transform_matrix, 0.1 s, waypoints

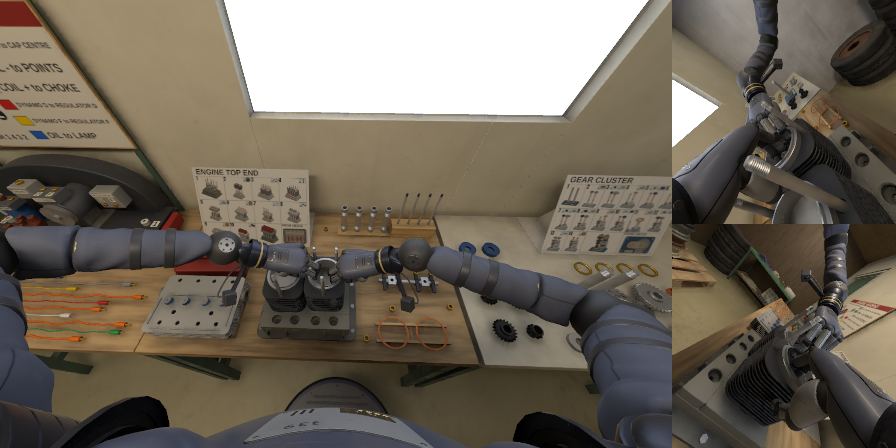R 414 -6 169, 19 30 -94, -8 95 29, 18, tips 15 29 124, 23 64 123, 6 61 126, -10 41 59, -21 40 54. L 413 90 193, 20 -31 -93, 3 95 -31, 14, tips 14 -34 123, 23 -65 125, 6 -62 125, -10 -42 60, -22 -41 54. Base. Head 2 49. Camera 127 2 741, 65 2 -76, 3 -100 0
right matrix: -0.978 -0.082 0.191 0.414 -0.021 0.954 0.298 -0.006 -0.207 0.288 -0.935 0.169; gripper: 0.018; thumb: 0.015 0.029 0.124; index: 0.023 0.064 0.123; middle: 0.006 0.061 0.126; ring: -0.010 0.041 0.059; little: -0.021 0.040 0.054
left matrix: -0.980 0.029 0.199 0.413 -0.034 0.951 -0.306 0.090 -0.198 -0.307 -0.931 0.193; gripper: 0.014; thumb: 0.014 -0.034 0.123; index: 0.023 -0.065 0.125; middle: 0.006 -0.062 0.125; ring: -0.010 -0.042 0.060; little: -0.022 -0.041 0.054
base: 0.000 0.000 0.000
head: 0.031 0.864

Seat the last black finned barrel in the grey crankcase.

right matrix: -0.980 -0.068 0.188 0.413 -0.011 0.958 0.288 -0.007 -0.200 0.280 -0.939 0.163; gripper: 0.027; thumb: 0.015 0.026 0.123; index: 0.024 0.071 0.124; middle: 0.006 0.069 0.125; ring: -0.010 0.041 0.061; little: -0.021 0.040 0.056
left matrix: -0.980 0.028 0.197 0.412 -0.035 0.951 -0.308 0.090 -0.196 -0.309 -0.931 0.193; gripper: 0.000; thumb: 0.017 -0.038 0.122; index: 0.023 -0.062 0.124; middle: 0.006 -0.058 0.123; ring: -0.011 -0.042 0.058; little: -0.022 -0.041 0.053
